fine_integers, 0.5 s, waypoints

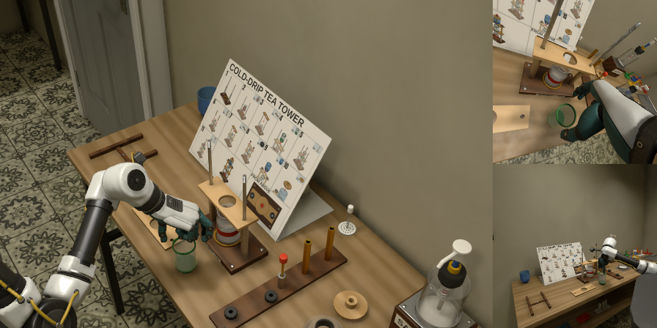R 395 -426 113, 0 0 -100, 56 -83 0, 76, tips 15 1 124, 24 92 126, 7 93 125, -10 40 66, -22 39 60. Base. Camera -324 -979 1148, 65 36 -67, 48 -88 0
39547,-42555,11296,30022,9206,1,7642,1475,101,12449,2374,9217,12563,673,9269,12535,-991,3981,6608,-2157,3881,5969,0,0,0

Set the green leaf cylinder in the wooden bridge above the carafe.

39179,-42301,7896,30033,9205,-16,6345,1489,662,12448,2370,8767,12562,673,8835,12534,-1019,4015,6519,-2134,3875,5975,18,-30,0
